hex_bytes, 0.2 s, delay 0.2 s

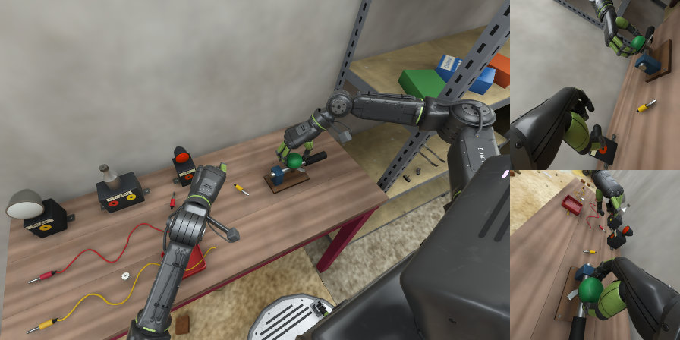R 143 633 538, 0 100 1, -98 1 -20, 47, tips 16 16 124, 23 78 126, 6 78 125, -11 43 56, -22 42 51. L -105 608 428, -17 77 62, -42 51 -75, 16, tips 17 -25 107, 17 -69 108, 6 -43 75, -10 -40 66, -21 -39 59. Base. Camera 737, 2 79 61, 100 -2 0

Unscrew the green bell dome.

7FC8067FF8077FC2B3A8C800800800800800800800800800800800800800800800800800800800800800D53800800800800800800800800800800800800800800800800800800
